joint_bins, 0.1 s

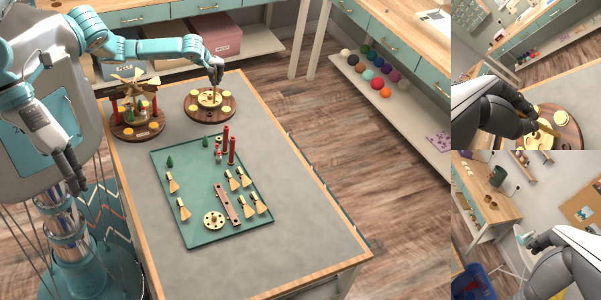R joints 112 29 -68 102 78 -109 73, 440 -115 614, 0 0 -100, 100 -8 0, 96, tips 15 -12 123, 21 106 124, 4 106 125. L joints -36 29 54 111 15 -83 59, 129 669 202, 0 0 -100, 2 -100 0, 0, tips 16 -40 125, 24 -53 126, 6 -54 126. Torso joints 559. Base. Camera 966 -324 1208, -42 54 -73, 76 65 4

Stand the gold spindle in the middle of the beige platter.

128 128 128 128 128 128 128 255 128 128 128 128 128 128 128 128 128 123 128 138 121 135 134 119 0 128 128 128 128 128 128 128 128 128 128 128 128 128
